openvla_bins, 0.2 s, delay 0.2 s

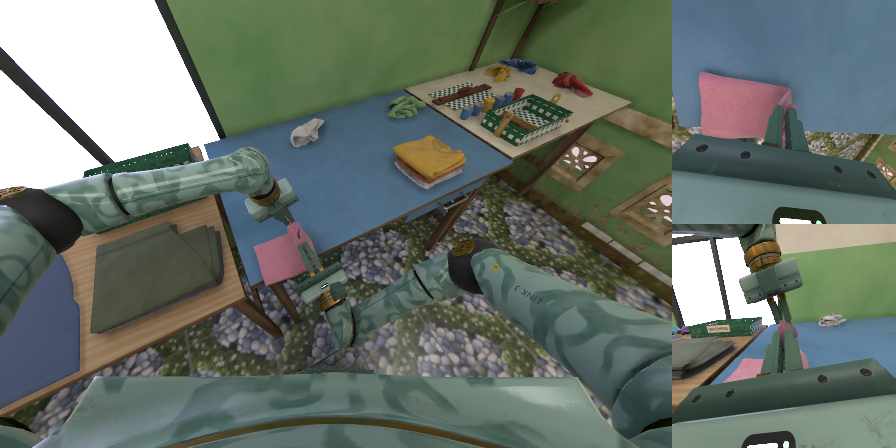R -79 61 559, -50 -81 30, 86 -48 16, 4. L -134 -13 621, 19 44 88, 85 -52 8, 6. Base. Head 0 54. Camera 1370, 0 -58 -81

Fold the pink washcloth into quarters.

120 133 128 142 148 114 0 122 132 128 130 130 126 16 128 128 128 128 128
